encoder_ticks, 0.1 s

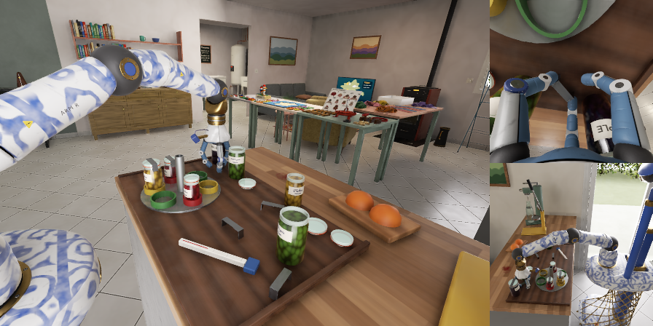R joints -28 60 -8 48 7 73 -51, 629 263 32, 0 0 -100, 30 96 0, 44, tips 0 -32 146, 22 13 145, -26 18 146. Torso joints 571. Base. Camera 244 -432 366, 54 75 -38, 81 -58 3
1731,2726,1960,2596,2129,2877,1468,44,0,-32,146,22,13,145,-26,18,146,571,0,0,2048

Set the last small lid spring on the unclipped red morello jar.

1728,2704,1960,2627,2123,2865,1455,29,0,-29,145,24,14,145,-23,11,145,571,0,0,2048
